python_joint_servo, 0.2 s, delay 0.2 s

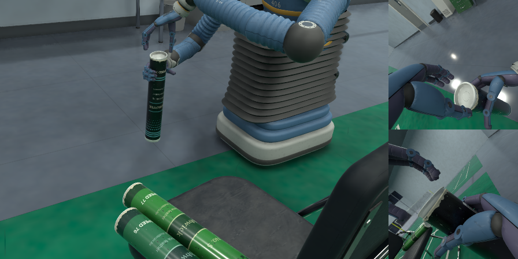R joints 35 34 -37 117 19 -9 108, 687 -7 501, 17 98 6, 98 -17 -4, 61, tips 11 6 145, 23 85 141, 7 80 142, -9 86 137. L joints 104 36 -82 123 53 -73 54, 679 -17 599, 0 0 -100, -82 57 0, 79, tips 18 -21 148, 23 -115 141, 6 -115 142, -11 -115 137. Torso joints 50. Camera 1385 1251 1080, -49 -71 -50, -84 53 7
right.servo_j([0.611, 0.595, -0.647, 2.037, 0.328, -0.163, 1.887])
right.gripper.move(0.061)
right.move_thumb(0.011, 0.006, 0.145)
right.move_index(0.023, 0.085, 0.141)
right.move_middle(0.007, 0.080, 0.142)
right.move_ring(-0.009, 0.086, 0.137)
left.servo_j([1.819, 0.633, -1.437, 2.146, 0.932, -1.267, 0.938])
left.gripper.move(0.079)
left.move_thumb(0.018, -0.021, 0.148)
left.move_index(0.023, -0.115, 0.141)
left.move_middle(0.006, -0.115, 0.142)
left.move_ring(-0.011, -0.115, 0.137)
torso.move(0.050)

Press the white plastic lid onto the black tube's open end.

right.gripper.move(0.046)
right.move_thumb(0.012, 0.017, 0.146)
right.move_index(0.022, 0.072, 0.140)
right.move_middle(0.007, 0.078, 0.141)
right.move_ring(-0.009, 0.084, 0.138)
left.servo_j([1.805, 0.639, -1.418, 2.107, 1.026, -1.240, 0.906])
left.gripper.move(0.077)
left.move_thumb(0.018, -0.023, 0.148)
left.move_index(0.023, -0.114, 0.141)
